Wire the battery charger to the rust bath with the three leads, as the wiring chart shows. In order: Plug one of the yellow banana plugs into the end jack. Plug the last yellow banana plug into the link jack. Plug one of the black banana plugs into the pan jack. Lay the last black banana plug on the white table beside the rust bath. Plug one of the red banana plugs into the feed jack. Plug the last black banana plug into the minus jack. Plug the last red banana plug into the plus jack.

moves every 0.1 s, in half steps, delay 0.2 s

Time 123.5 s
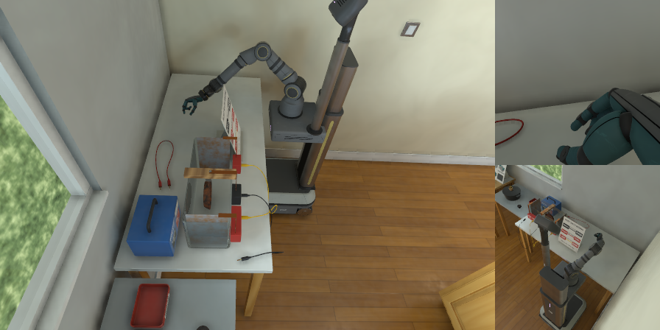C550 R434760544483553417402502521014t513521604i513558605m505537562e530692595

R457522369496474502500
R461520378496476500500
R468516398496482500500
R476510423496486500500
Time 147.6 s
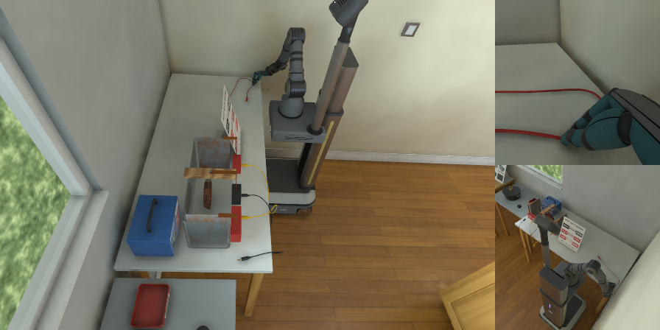C550 R530774653457574447423501564000t515536605i514543605m505538553e578676619

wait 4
R498500500
hold
hold
hold
Rt500522490i504478489
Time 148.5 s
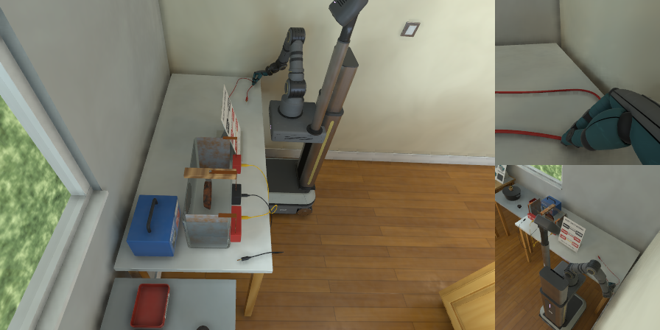C550 R530774653457574447423501564000t515536605i514543605m505537553e578676619

Rt500514494i503486494m500500502
Rt498499498i500501499m500499506
Rt498488499i499511500m500499507
Rt498487499i499513500m500500505
Rt498486500i499513500m500500504
Rt498490500i499509500m500500502
Rt498493500i499506500
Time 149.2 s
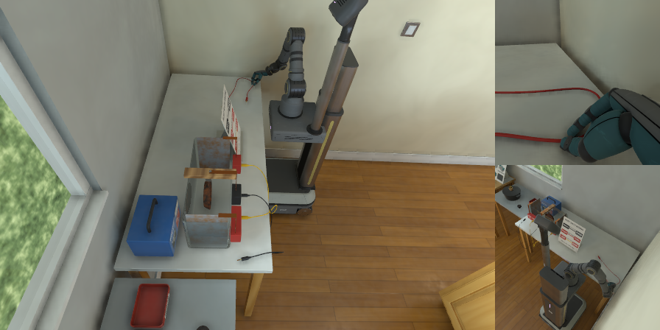C550 R530774653457574447423501564008t513525604i513553605m505537561e578676619

R500498500t499492499i499507500m500500501
R500484500500500498500t499492499i499508500
R498470498t499494500
R485462481498498500500t500501501i500500501
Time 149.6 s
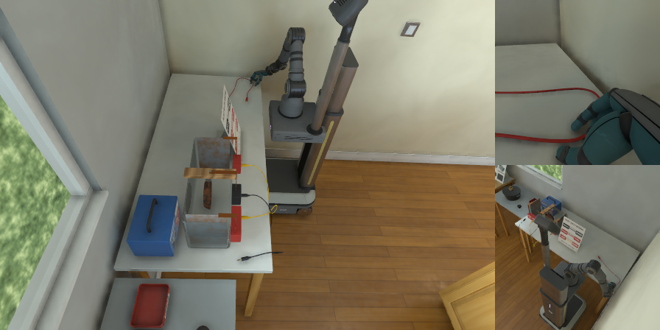C550 R530773653457574447423502564021t512516603i512562605m505537562e578676619

R468466460494496502500t501504501i501496500
R448484435492494504500
R433500416492490504500t500503500i500497500
R421504403494488504500t500502500
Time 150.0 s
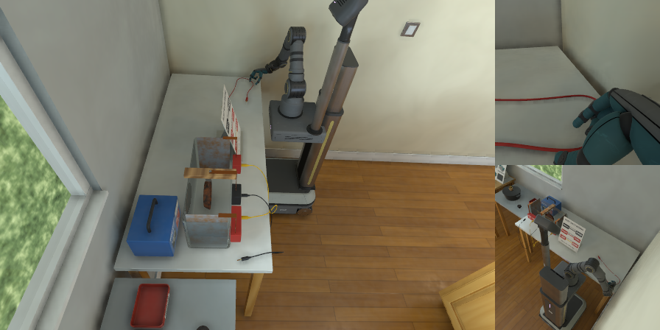C550 R526768648458572445422503563019t513517604i513561605m505537562e577672614

R418496397498486504500
R416488397500486504500
R416486397502486504500
R414486397500484504500
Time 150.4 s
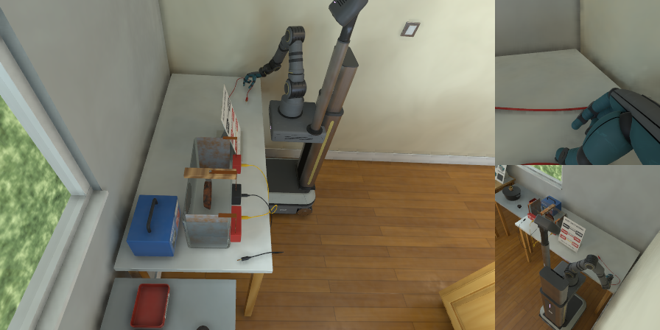C550 R515768634460570441419503558017t513519604i513560605m505537562e573670609

R414486399498484506500
R419486405496484506500
R427486414494486506500
R442486429496488504500
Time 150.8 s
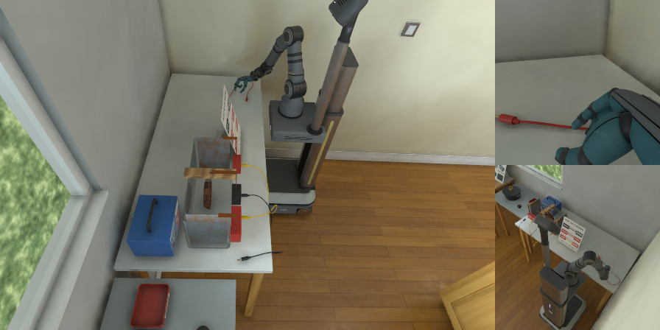C550 R502766617464569438414501550017t513519604i513560605m505537562e569669604

R457490447496492502500
R474492468
hold
hold
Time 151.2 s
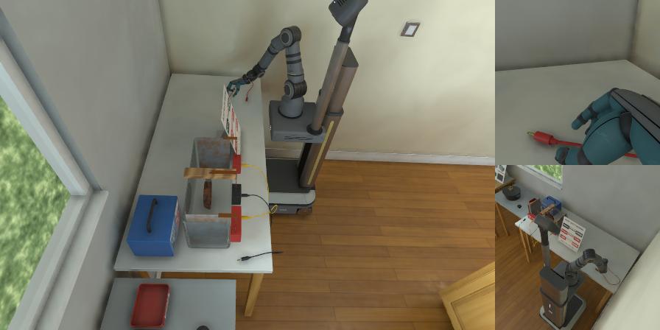C550 R492763605467567433411500545017t513519604i513560605m505537562e567669602

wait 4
R500500502
hold
hold
R500500500
hold
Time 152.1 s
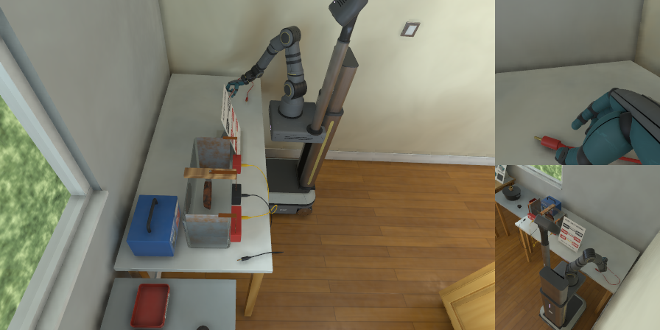C550 R492763604467567433410500545017t513519604i513560605m505537562e567669602

hold
R490508491t500502500i500497500
R479518481500502500500t501510498i501489498m500500498
R468528470500504498500t500502500i500497500m500500499e481516523
R462534466498504498500i500502500m500500501e475520525
R468538470498504496500m500500501e472522526
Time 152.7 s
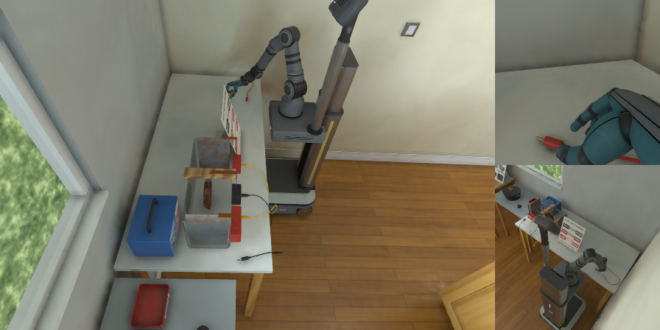C550 R488766601467567434411501546009t513524604i513554605m505536561e565670603

R477540477
R487538487t500499500
R494532494
R498520498
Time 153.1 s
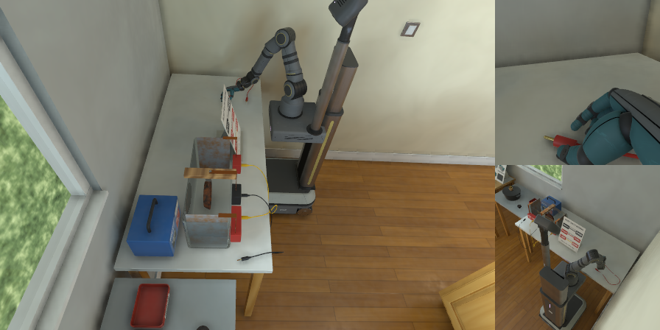C550 R485773597467567433412502547013t513521604i513558605m505537562e560673608

hold
hold
Rt499502500i499499500
Rt499504500i499497500
hold
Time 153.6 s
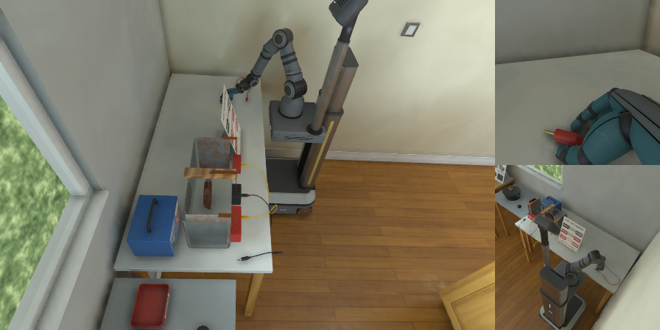C550 R485774597466567434412502547013t513521604i513558605m505537562e559675609

Rt499504500i499496500
Rt500504500i500496500
Rt500504500i500495500
R500506498t500504500i500494500
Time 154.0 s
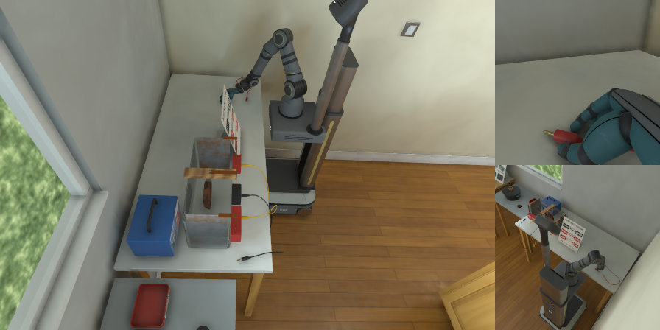C550 R484774598466567434412502547008t513526604i513556606m505536562e559675609

Rt500504500i500494500
Rt500504500i500492499
Rt499504500i500491499
Rt500504499i500491498
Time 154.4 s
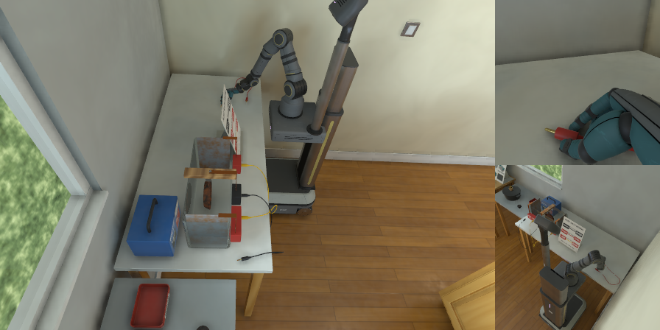C550 R484774598466567434412501547003t513530605i514554607m505536562e559675609

R502506498500500498500t501514494i502482493m500500498
Rt502523489i504474487m500500497
R502506498t503525487i505472486
Rt503525488m500500497
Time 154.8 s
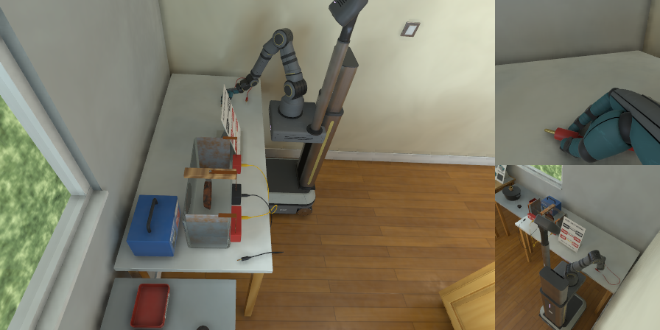C550 R484774598466567434412501547001t513531604i513551606m505537561e559675609

R502502498
R502500498m500500497
hold
hold
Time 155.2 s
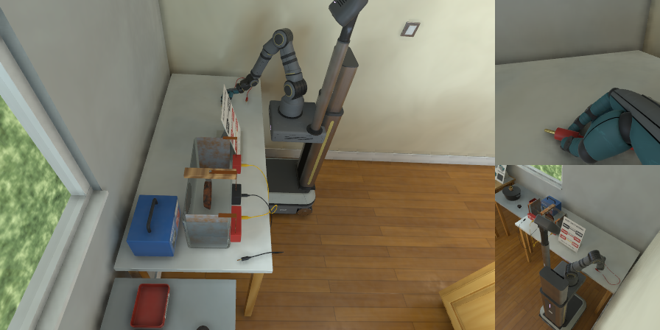C550 R485774597466567434412502547000t513531604i513551606m505537557e559675609

R500500500m500500498
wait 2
R498480500t502522490i504477489m500500498
R496456496t501514495i503484494m500500498
R489428483498504502500t501512496i502487496
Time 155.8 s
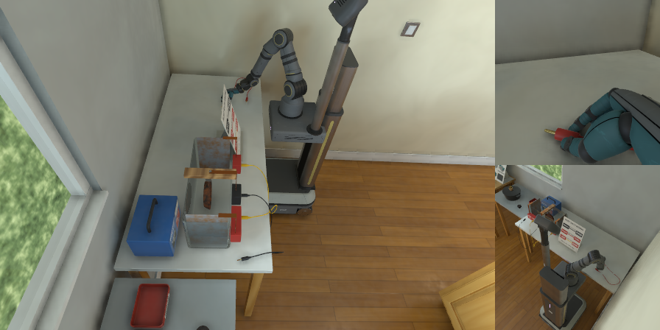C550 R485773597466567434412502547000t513531604i513551606m505537554e559674609

R478412465498508504500m500501499
R461412440496512506500
R447418417494516506500t502515495i502483494
R439426404492518508500t502518493i502481492
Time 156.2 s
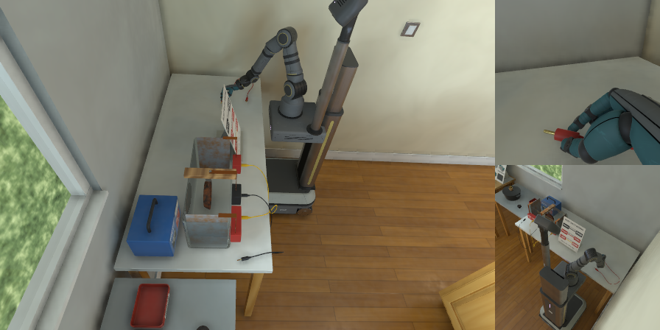C550 R483763594464566434413501549001t513530604i514551606m506537553e565668598

R439432404492520508500t503520491i503479491
R450446421494516508500t503523490i505477490
R463460440496512506500t503525488i505475488
R478476465498508504500t503526488i505474487
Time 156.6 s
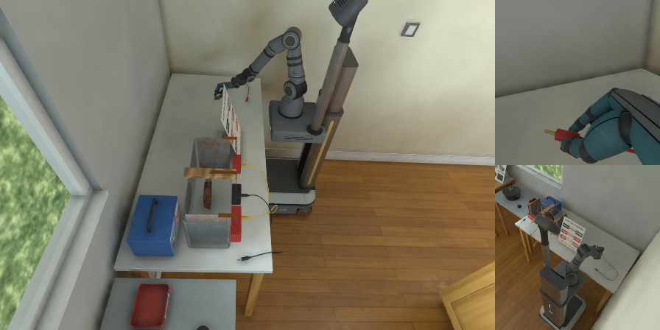C550 R473750579455562436418501558001t513530604i513551606m506538553e568665587

Rt503523489i504476489
Rt502516494i503484494
Rt502512496i501487496
Ri501487495
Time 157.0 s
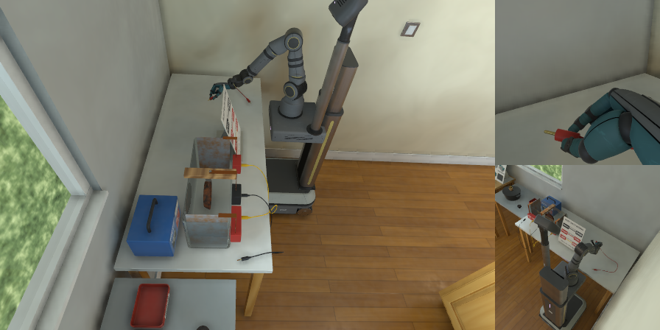C550 R469746573451560437421500562001t512531604i515551606m506538553e568664585

hold
hold
B494501500
B483502500
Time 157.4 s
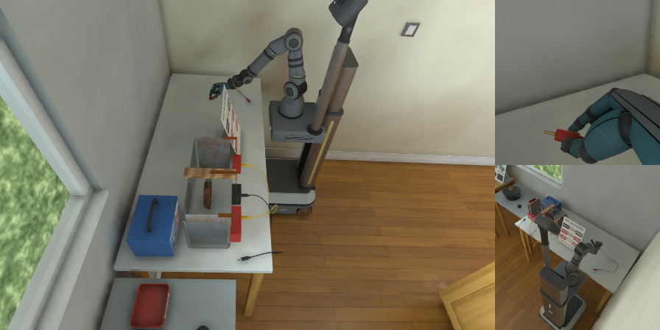C550 R469746573451560437421500562002t512530604i514551606m506538553e568664585

B468504499
B455506499
B445508499
B438508500
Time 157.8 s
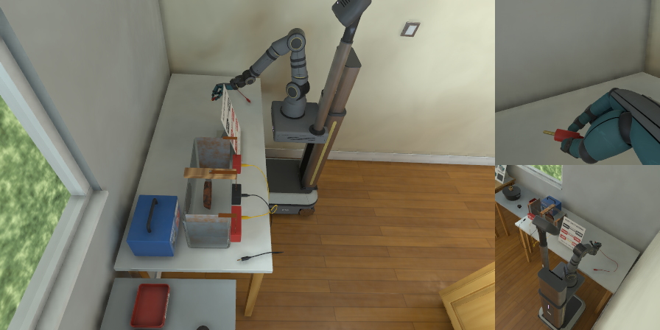C550 R477746572451560437421500562002t512530604i514551606m506538553e579664584

Rt503513495 B434509499
B433509499
B435509499
B441507500
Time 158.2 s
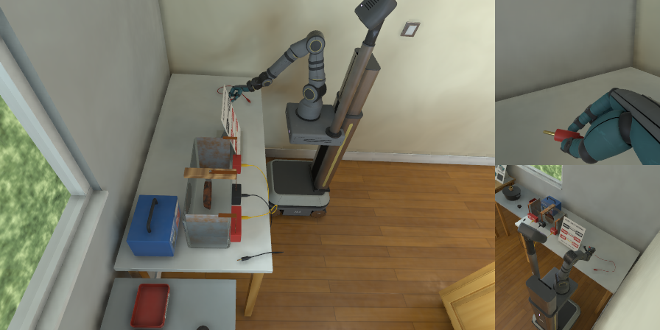C550 R502746569450560437421500562001t513530604i514551606m506538553e605664580

B450506499
B462505499
B476503500
B490502500
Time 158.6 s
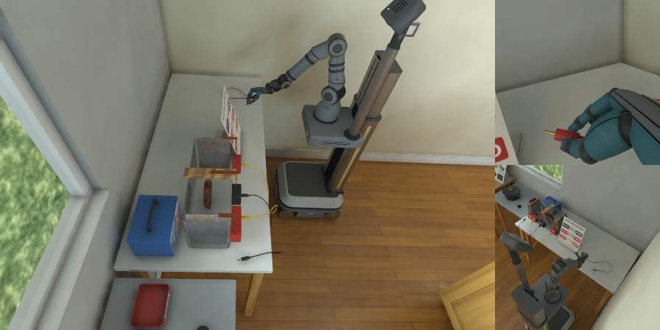C550 R527746567450560438422499562001t513530604i514551606m506538553e626664578

B498504500
B501510500
B501518500
B500525500
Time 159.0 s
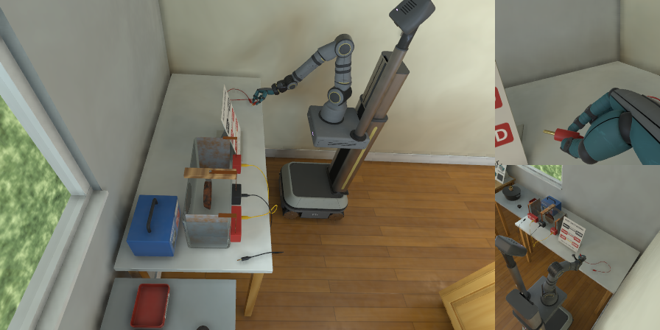C550 R529746565450560437422500562001t513530604i514551606m506538553e628664576

B500532501
B500539501
B501545500
Rt504513496i501487496 B501551500
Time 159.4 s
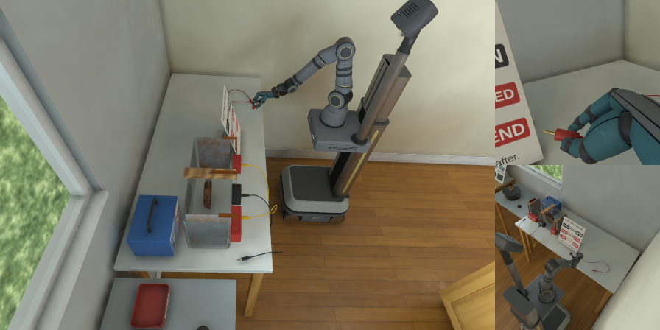C550 R529746553450560437421500562001t513530604i514551606m506538553e628664564

B501557501
B500562501
B500566500
B500570500
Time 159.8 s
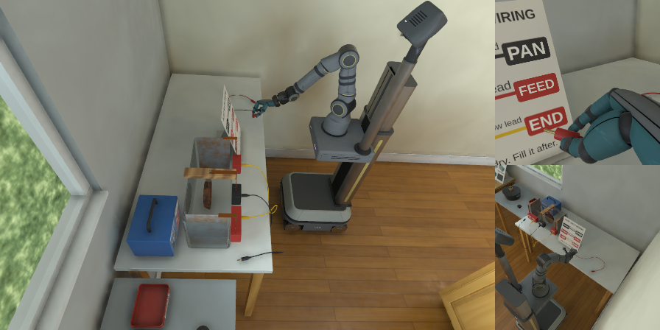C550 R528746533450560437421500562001t515531604i513552606m506538553e628664542

Rt500512496i502486495 B501573501
B501576501
B501578501
B501579501
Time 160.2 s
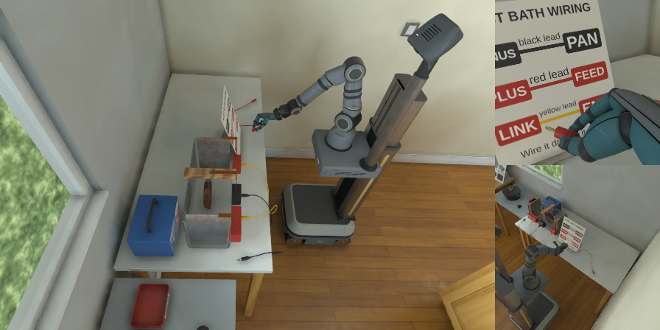C550 R528746505451560437421500562001t515531604i513552606m506538553e628664513

B501579501
B501579501
B500578500
Rt499512495 B500577500
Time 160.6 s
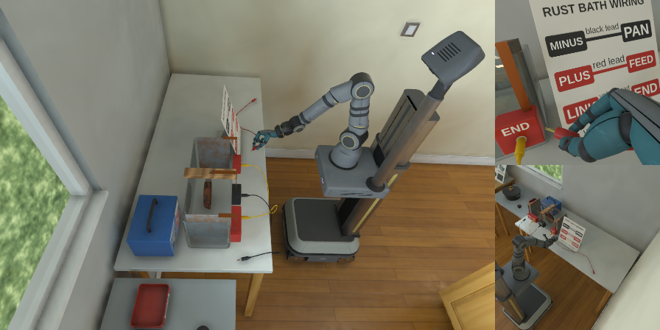C550 R528746469451560437421500561001t515531604i513551606m506538553e627664481

B500574501
B501571501
B501567501
B501564500
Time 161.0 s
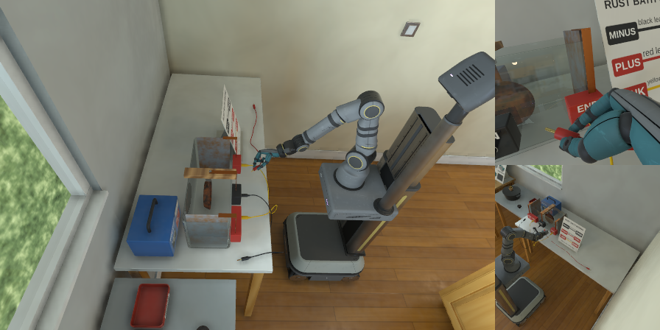C550 R528746439451560437421499561002t514530604i513551606m506538553e627664451

B500559500
B500553500
B500547501
B501541501
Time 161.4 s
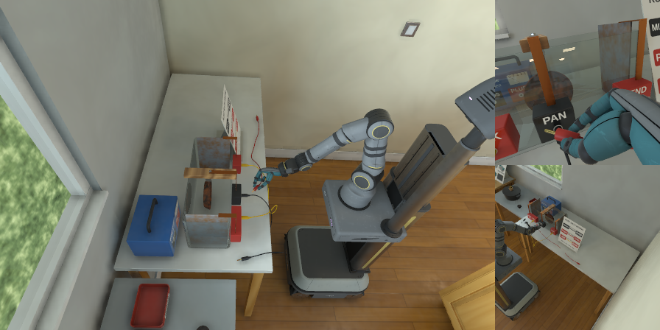C550 R528746414451560437421499561002t513530604i513551606m506538553e627664427

B501534501
B500527500
B500520500
B500513500
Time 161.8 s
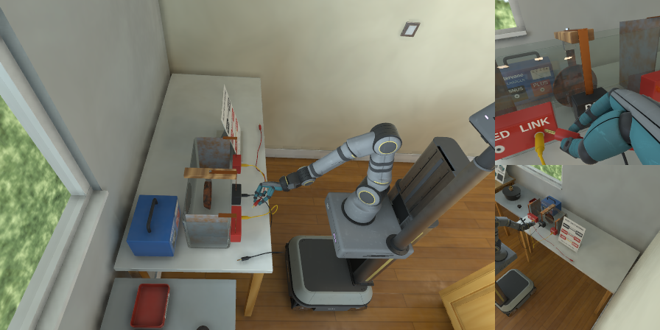C550 R528746401451560437421499561002t513530604i513551606m506538553e627664413

hold
hold
hold
hold
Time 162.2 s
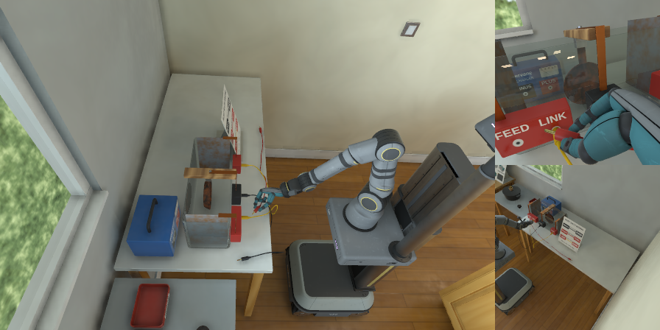C550 R528746397451560437421499561002t513530604i513551606m506538553e627664409

hold
R499502484500508500500
R498504466502516498500
R499506452502526498500
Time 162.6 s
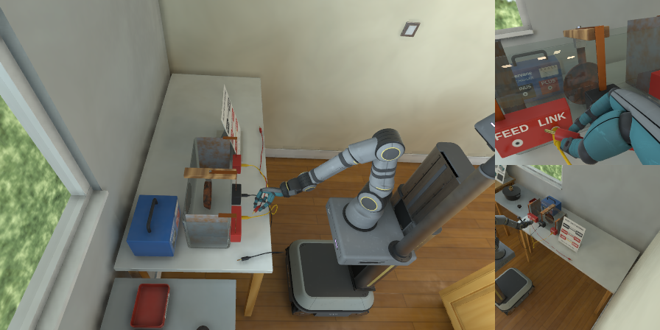C550 R528746396450560438422499563002t513530604i513551606m506538553e627664409

R501506448502536496500
R503506452502542496500
R503506456502548496500
R502510462502550494500t500513496
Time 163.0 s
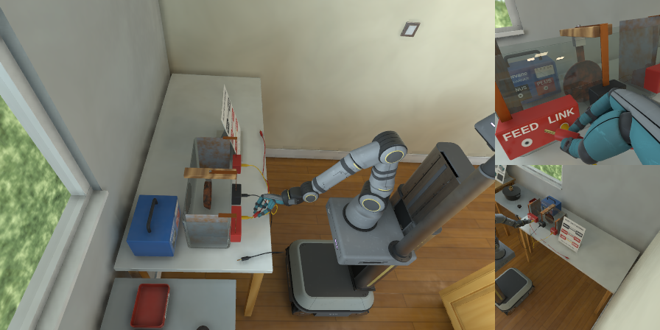C550 R528747389441561447433499574002t513530604i513551606m506538553e627664405

R500514466502552494500t501514495i503485495
R500516470502554494500t501517494i503483494
R498518470502552494500t502519492i503480492
R496518470500552494500t502516494i502483493
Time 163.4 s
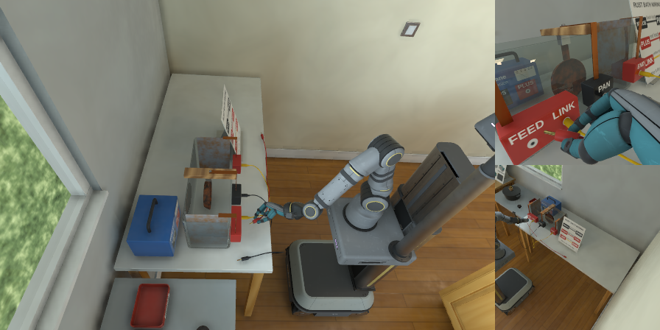C550 R527749383430563466456500590001t512531604i514551606m506538553e621666403

R494518470500552494500t503518493i503480492
R492520467500550496500t503512496i503486495
R490522469500546494500
R482528475500534494500
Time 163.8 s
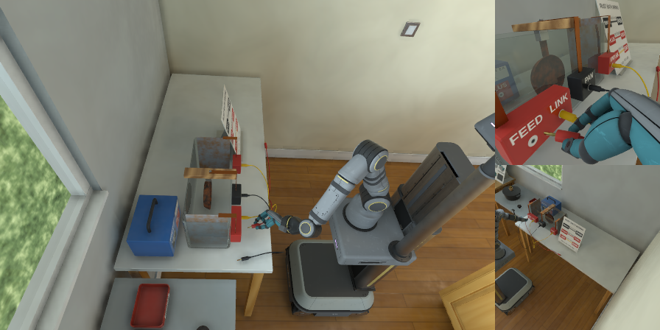C550 R526751379425565488484500599001t512531604i513551606m506538553e609671400

R475530486500524494500i501487495
R478524495
R486514499
hold
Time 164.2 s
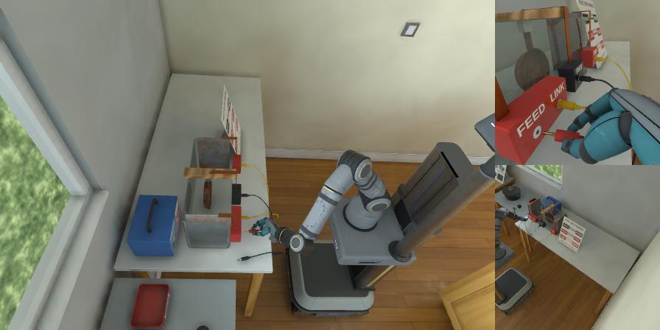C550 R523756376427568501501500600001t512530604i514551606m506538553e599679396

hold
hold
hold
hold
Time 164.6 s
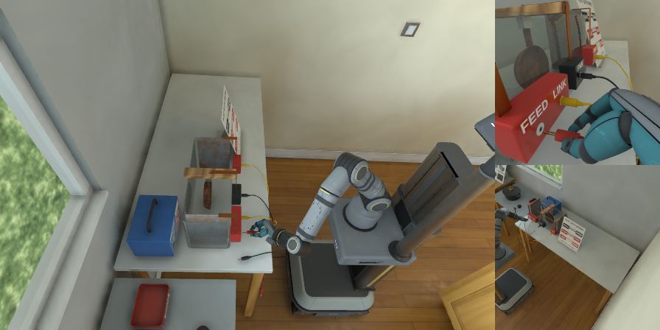C550 R523757376427568501501500600001t512530604i513551606m506538553e598679396

hold
hold
hold
hold
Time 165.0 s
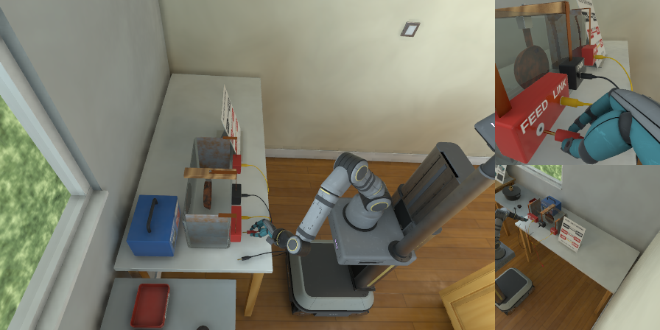C550 R523757376427568501501500600001t512530604i513551606m506538553e598679396

hold
Rt504513496i502487496
hold
hold
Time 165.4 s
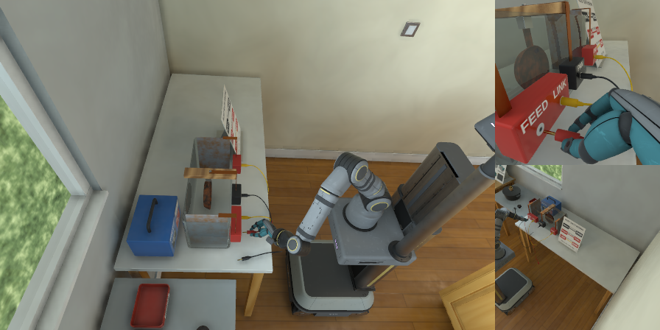C550 R523757376427568501501500600001t513530604i513551606m506538553e598679396

hold
hold
hold
hold
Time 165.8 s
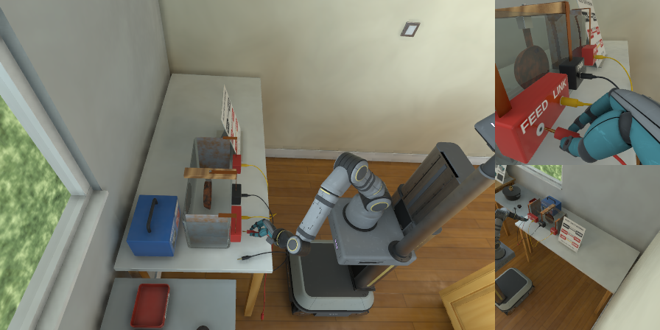C550 R523757376427568501501500600001t514531604i513552606m506538553e598679396

hold
hold
Rt501512495
hold
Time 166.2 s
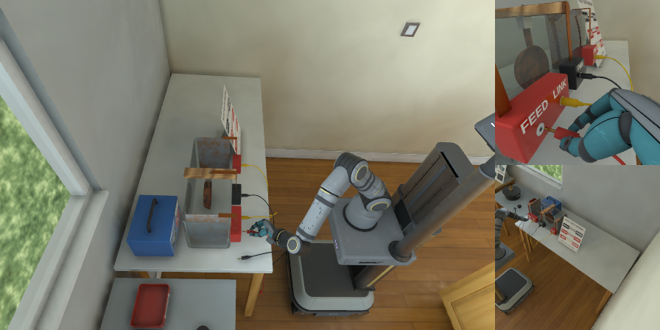C550 R523757376427568501501500600001t514531604i513552606m506538553e598679396

hold
hold
hold
hold
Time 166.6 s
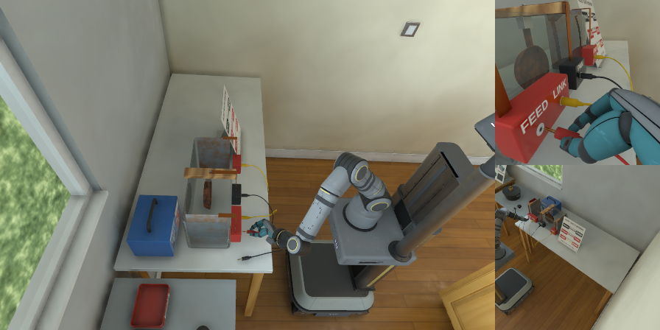C550 R523757376427568501501500600001t514531604i513552606m506538553e598679396

hold
hold
hold
hold
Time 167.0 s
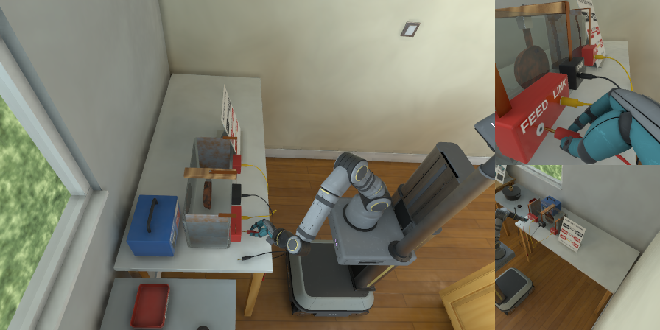C550 R523757376427568501501500600001t514531604i513552606m506538553e598679396

Rt500512496i502486495
hold
hold
hold
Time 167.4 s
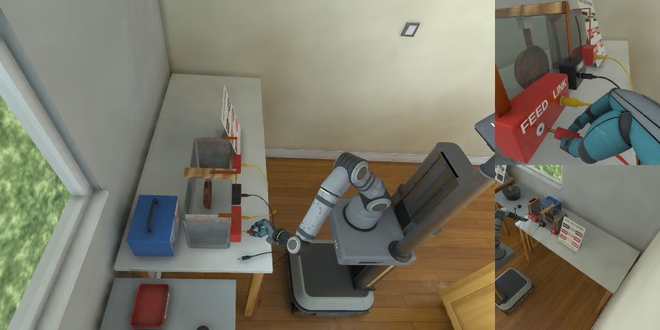C550 R523757376427568501501500600001t513530604i514551606m506538553e598679396

hold
hold
hold
hold
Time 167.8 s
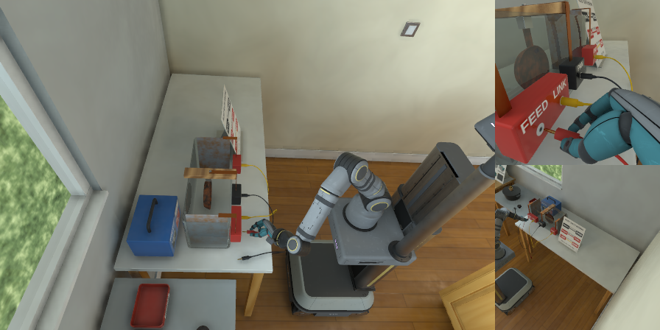C550 R523757376427568501501500600001t513530604i514551606m506538553e598679396

hold
hold
hold
hold
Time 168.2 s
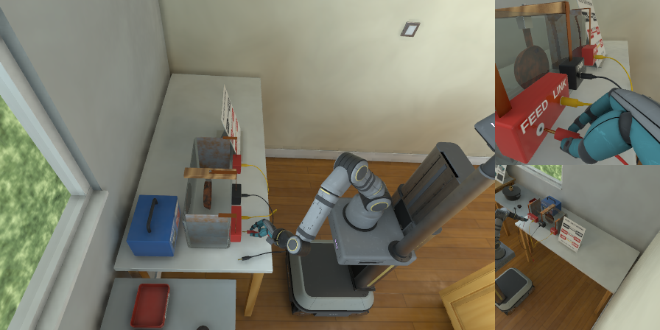C550 R523757376427568501501500600001t513530604i514551606m506538553e598679396

hold
hold
hold
hold
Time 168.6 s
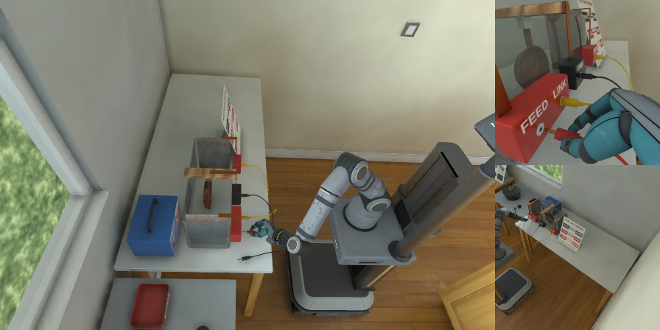C550 R523757376427568501501500600001t513530604i514551606m506538553e598679396

hold
hold
hold
hold
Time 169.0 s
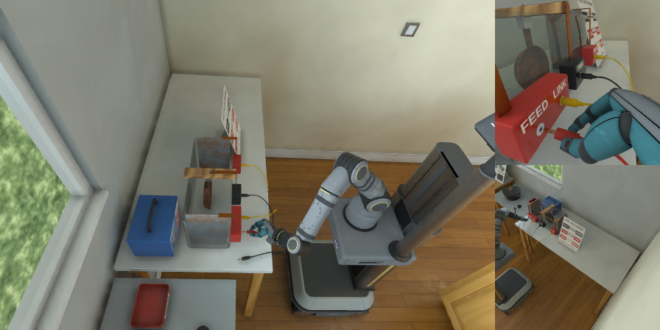C550 R523757376427568501501500600001t513530604i514551606m506538553e598679396

hold
hold
hold
hold
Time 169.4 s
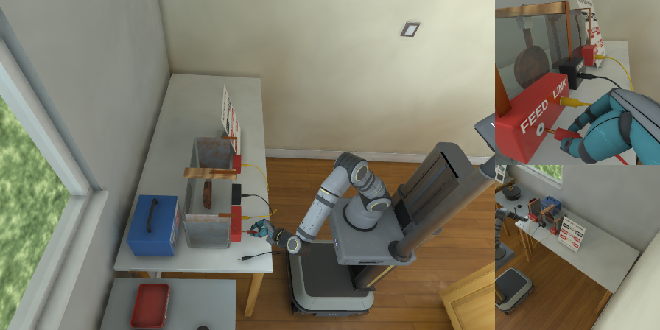C550 R523757376427568501501500600001t513530604i514551606m506538553e598679396

hold
hold
hold
hold
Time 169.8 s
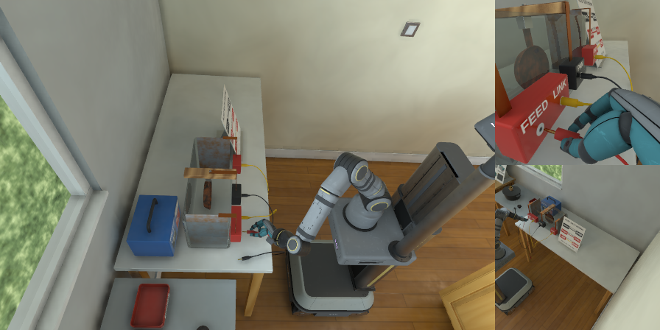C550 R523757376427568501501500600001t513530604i514551606m506538553e598679396

hold
hold
hold
hold
